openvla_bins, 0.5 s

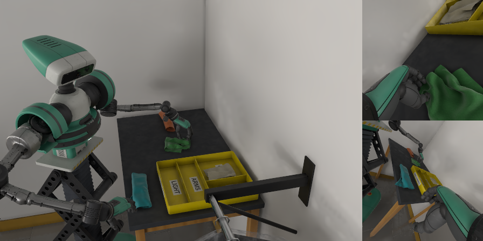R -226 367 1297, 14 74 66, 42 -64 64, 68, tips 15 5 125, 21 88 125, 4 89 126, -13 89 122, -27 89 109. L 18 104 2034, 3 88 47, -99 -5 16, 26, tips 15 -27 124, 22 -68 126, 4 -67 126, -13 -65 122, -28 -68 110. Base. Camera 1069, -3 -88 -47

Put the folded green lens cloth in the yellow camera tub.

128 128 128 128 128 128 182 128 128 128 128 128 128 128 128 128 128 128 128 128 128 128 129 130 129 128 128 128 82 128 127 128 128 130 128 128 128 128 128 124 128 128 127 128 128 128 128
